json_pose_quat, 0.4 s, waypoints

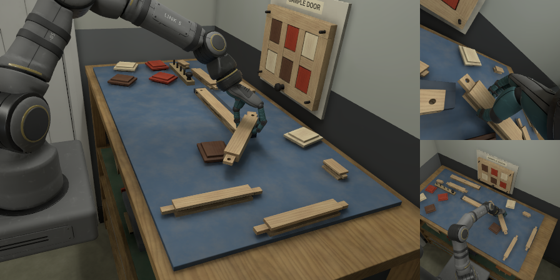R 567 42 76, 2 -1 -100, 72 -70 2, 29, tips 13 17 104, 17 58 105, 3 59 105. Base. Camera 150 -642 482, 36 79 -49, 92 -39 6
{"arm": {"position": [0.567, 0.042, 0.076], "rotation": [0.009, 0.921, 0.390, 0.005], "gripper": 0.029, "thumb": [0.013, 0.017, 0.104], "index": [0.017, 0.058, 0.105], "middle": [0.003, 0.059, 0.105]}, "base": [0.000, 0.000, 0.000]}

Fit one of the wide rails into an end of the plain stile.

{"arm": {"position": [0.502, 0.105, 0.076], "rotation": [0.018, 0.998, 0.064, 0.001], "gripper": 0.014, "thumb": [0.014, 0.034, 0.101], "index": [0.017, 0.046, 0.102], "middle": [0.004, 0.053, 0.103]}}
